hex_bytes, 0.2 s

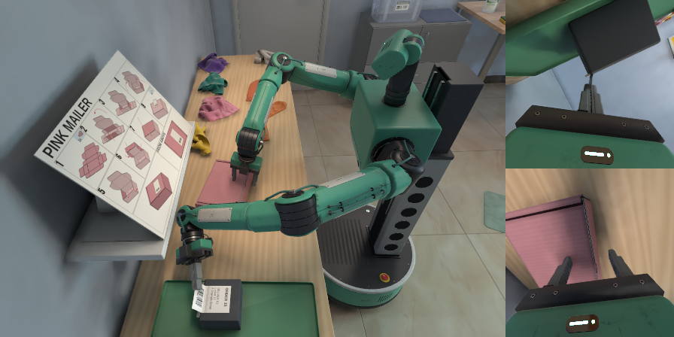R -75 849 809, -14 99 2, 96 14 -23, 72. L -201 827 377, 17 29 -94, 82 -57 -3, 0. Base. Camera 1734, -3 70 72, 100 5 0

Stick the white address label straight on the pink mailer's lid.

80A7CD7547F87E080359777A8AE7C8800800800FFF800800800
